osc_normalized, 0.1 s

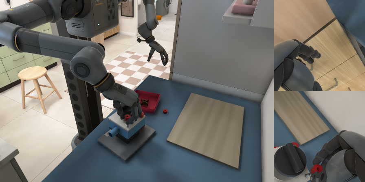R 493 -449 163, 0 1 -100, 94 34 0, 12, tips 16 32 124, 25 61 125, 6 60 124, -13 54 121. L 345 235 46, 1 0 -100, -100 0 -1, 96, tips 17 13 122, 29 -106 123, 6 -107 125, -18 -107 121. Camera 727 -861 580, -36 75 -56, 90 44 1

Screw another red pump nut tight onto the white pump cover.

[0.000, 0.000, -0.014, 0.015, -0.001, 0.000, 1.00, 0.000, 0.000, 0.000, 0.000, 0.000, 0.000, 0.000, 0.000, 0.000, 0.000, 0.000, 0.000, 0.000, 0.000, 0.000, 0.000, 0.000, 0.000, -1.00, 0.000, 0.000, 0.000, 0.000, 0.000, 0.000, 0.000, 0.000, 0.000, 0.000, 0.000, 0.000]
